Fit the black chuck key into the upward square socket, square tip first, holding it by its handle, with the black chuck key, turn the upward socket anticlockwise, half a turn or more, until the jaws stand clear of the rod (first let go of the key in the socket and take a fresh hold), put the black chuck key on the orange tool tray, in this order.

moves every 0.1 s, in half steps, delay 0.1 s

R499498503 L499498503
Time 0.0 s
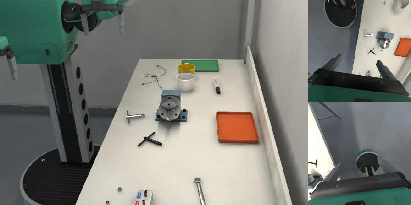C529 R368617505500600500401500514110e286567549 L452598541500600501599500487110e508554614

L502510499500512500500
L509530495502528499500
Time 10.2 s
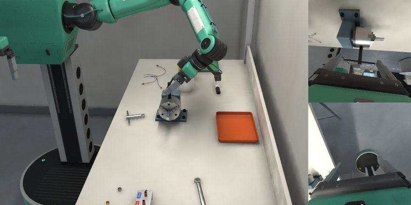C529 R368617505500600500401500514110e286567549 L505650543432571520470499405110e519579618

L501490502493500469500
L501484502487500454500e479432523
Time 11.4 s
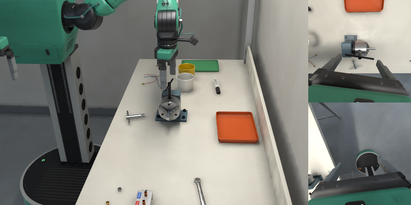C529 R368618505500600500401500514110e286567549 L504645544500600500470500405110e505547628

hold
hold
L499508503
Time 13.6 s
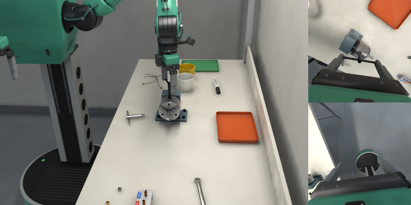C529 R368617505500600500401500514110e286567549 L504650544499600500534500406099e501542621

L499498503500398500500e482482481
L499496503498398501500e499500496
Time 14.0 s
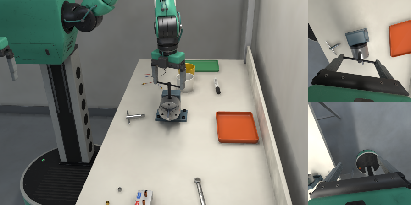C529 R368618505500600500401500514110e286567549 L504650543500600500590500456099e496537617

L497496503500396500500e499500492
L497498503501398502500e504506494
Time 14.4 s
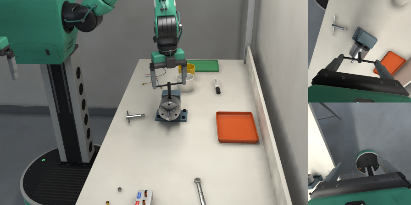C529 R368617505500600500401500514110e286567549 L505650543501600500595499531099e496536617

L497498503499398503500e506506498
L497498503499398503500e502504495
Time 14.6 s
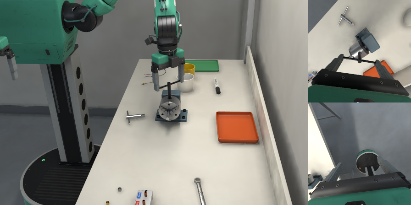C529 R368618505500600500401500514110e286567549 L505650543501600500570500571099e497537618

L496498501499402503500e506506498
L496498501499410503500e502502495
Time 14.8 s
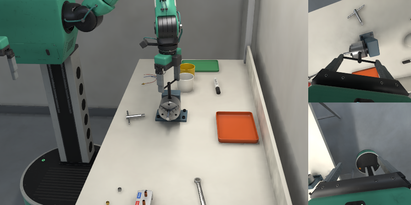C529 R368617505500600500401500514110e286567549 L505650544500600500539500592099e497537618

L496498501498426501500e506504498
L496498501498446501500
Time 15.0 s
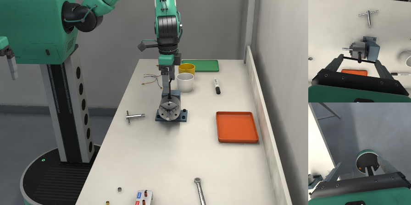C529 R368617505500600500401500514110e286567549 L505650544500600500515500599099e497537617

L496498501498466501500
L496498501498484501500
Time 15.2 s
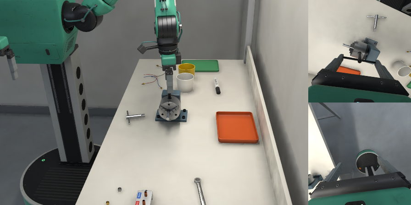C529 R368617505500600500401500514110e286567549 L504650544500600500493500600099e497537617

hold
hold
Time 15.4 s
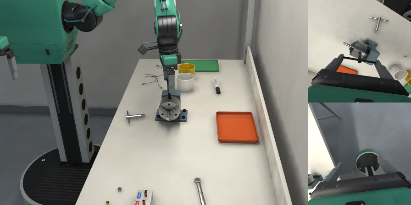C529 R368617505500600500401500514110e286567549 L504650544500600500486500599099e496536617

L499496503500502500500
L501494504500504500500
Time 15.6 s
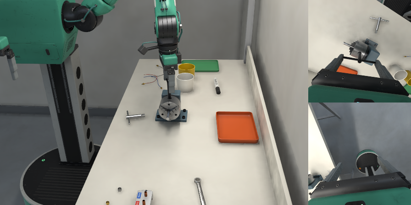C529 R368617505500600500401500514110e286567549 L504650544500600500486500599099e496536617

L500488504
L499480503
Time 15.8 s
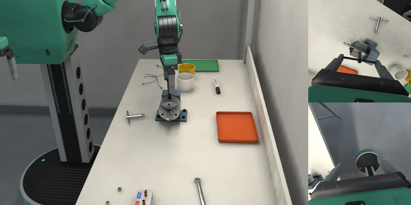C529 R368618505500600500401500514110e286567549 L505650544500600500487500599099e496536617

L499472503e509510520
L503468503e519520529
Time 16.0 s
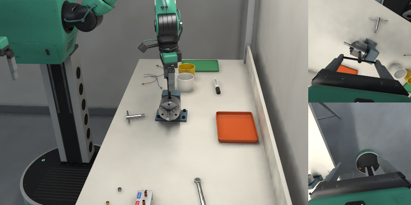C529 R368617505500600500401500514110e286567549 L505648544500600500487500599099e496536618

L523474500498502501500
L549482493
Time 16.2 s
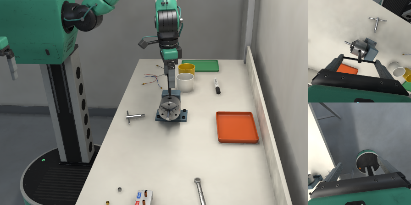C529 R368617505500600500401500514110e286567549 L507644543500600500488500599099e498538623

L576490487500506500500
L596498482501510497500
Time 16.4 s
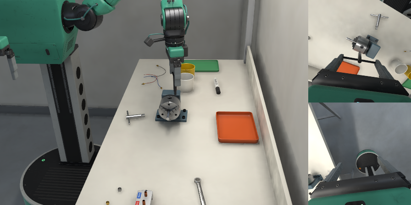C529 R368617505500600500401500514110e286567549 L512643542500600500489500599099e499540623

L606508482500510494500e530544472
L608516481500510489500e526540465
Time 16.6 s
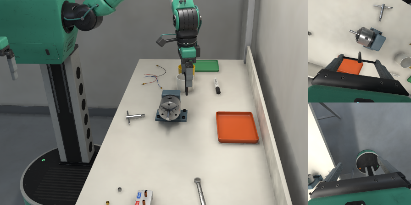C529 R368618505500600500401500514110e286567549 L523644540500600500493500600099e503544622

L606522482500512483500e524540461
L605528483500512477500e522538460
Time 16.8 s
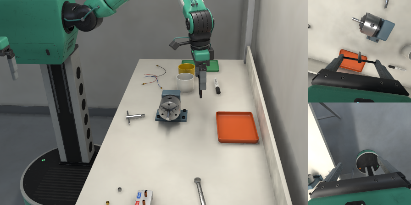C529 R368617505500600500401500514110e286567549 L538647537506600500498500600099e507551617

L602536482499512473500e519540459
L602544482498512471500e520544456
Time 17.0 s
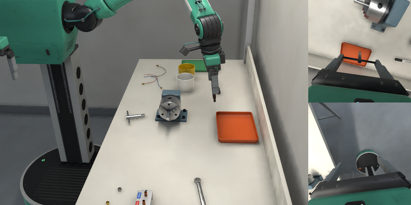C529 R368617505500600500401500514110e286567549 L547650535513599500501500600099e508553615

L594556483499510473500
L582564485499508475500
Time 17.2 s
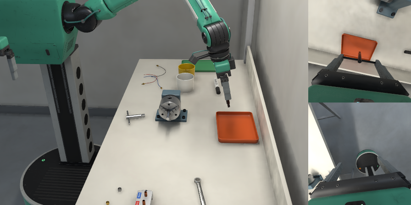C529 R368617505500600500401500514110e286567549 L558655533522597499506500600099e510557611

L558562489497506480500
L537552495498504488500
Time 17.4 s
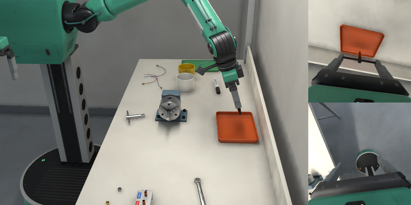C529 R368617505500600500401500514110e286567549 L566663531530595498508499600099e512563607

L516534498498502494500
L504520500
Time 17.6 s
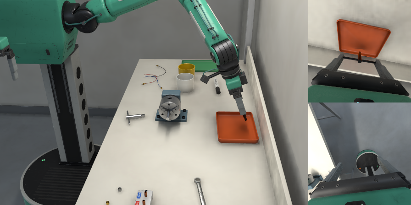C529 R368617505500600500401500514110e286567549 L569669531533594497509500600099e514567605

L499506503
hold
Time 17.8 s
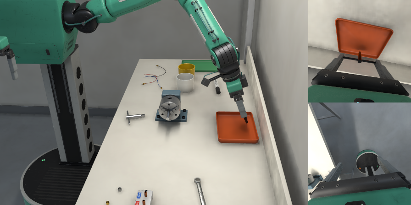C529 R368617505500600500401500514110e286567549 L570671530534594497510500600099e514570604

hold
hold
L494510502
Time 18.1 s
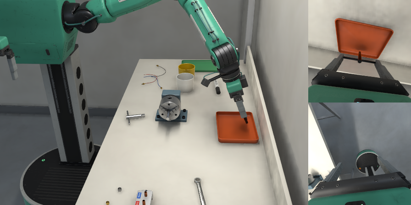C529 R368617505500600500401500514110e286567549 L570671530534594496510500600099e514570604

L488524502501502504500
L477526502501502508500
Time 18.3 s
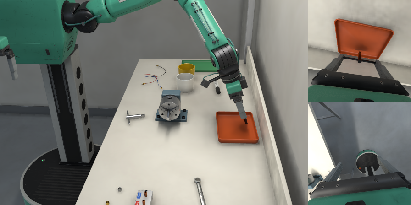C529 R368617505500600500401500514110e286567549 L569673531533594497510500600099e515570604

L470522505500500513500e506518498
L464524507501500519500
